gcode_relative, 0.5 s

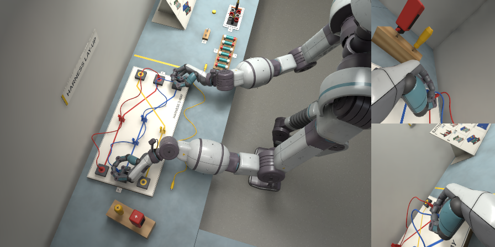R 691 27 72, 74 62 -25, 60 -78 -17, 0, tips 23 48 134, 27 66 136, 9 56 77. L 811 504 86, 97 5 -26, 9 -98 18, 0, tips 21 -48 133, 28 -64 136, 9 -56 78. Base. Camera 453 852 1495, 8 -41 -91, -96 -27 4

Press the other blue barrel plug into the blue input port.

T1 G91 G1 X3.0 Y3.3 Z-1.6
T1 M100 (middle) 0.3 0.0 1.4
